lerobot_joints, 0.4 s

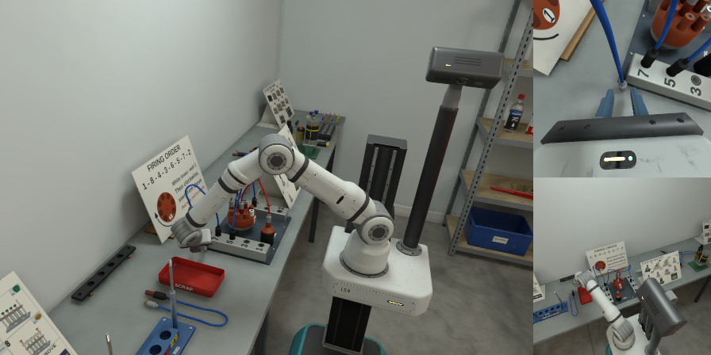R joints 68 50 91 -49 62 120, 128 -572 860, -67 -10 -73, -34 92 19, 29. Torso joints 490. Base. Camera 1143 -61 1716, -86 -24 -45, -30 95 6
{"j1.pos": 68.4, "j2.pos": 50.0, "j3.pos": 91.2, "j4.pos": -48.8, "j5.pos": 61.6, "j6.pos": 120.2, "grip.pos": 27, "t1.pos": 489.9, "forward.pos": 0.0, "left.pos": 0.0, "turn_left.pos": 0.0}

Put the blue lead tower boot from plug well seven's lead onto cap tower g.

{"j1.pos": 71.0, "j2.pos": 52.5, "j3.pos": 91.4, "j4.pos": -51.4, "j5.pos": 58.7, "j6.pos": 121.4, "grip.pos": 27, "t1.pos": 489.9, "forward.pos": 0.0, "left.pos": 0.0, "turn_left.pos": 0.0}
